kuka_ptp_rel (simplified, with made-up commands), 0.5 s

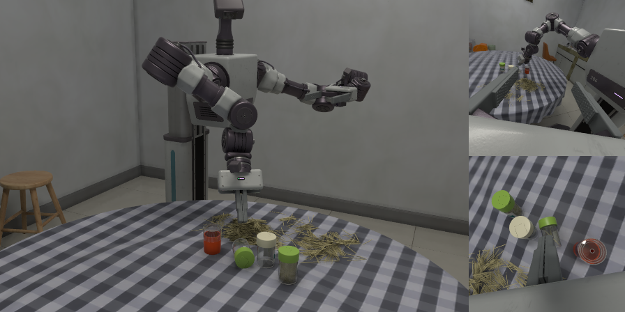R joints -33 110 5 123 -61 -38 8, 395 -565 87, 33 -51 -80, -84 -54 0, 0. L joints 61 43 -43 106 -55 51 -119, 415 32 328, -39 -92 -7, -92 39 -3, 104. Torso joints 648. Camera 801 -1477 546, -41 87 -27, 90 43 2

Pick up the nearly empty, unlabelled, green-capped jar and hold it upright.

R: PTP_REL {A1 2.83, A2 -1.14, A3 -0.52, A4 -2.32, A5 0.01, A6 5.80, A7 -3.79}
R: GRIP(40.0)
